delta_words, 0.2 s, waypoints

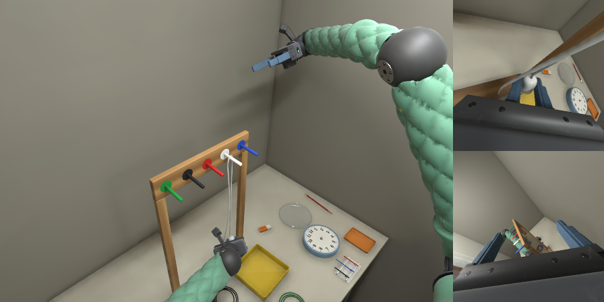R 125 341 960, -84 24 -48, -34 44 83, 110. L 26 939 705, 10 57 81, 94 -33 12, 24. Base. Camera 1105, 0 59 81, 100 0 0

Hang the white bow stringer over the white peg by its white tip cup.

R right 0 tipaway 0 L right 1 down 32 near 4 tipnear 3 cw 2 tipleft 8 close 24 B500500500
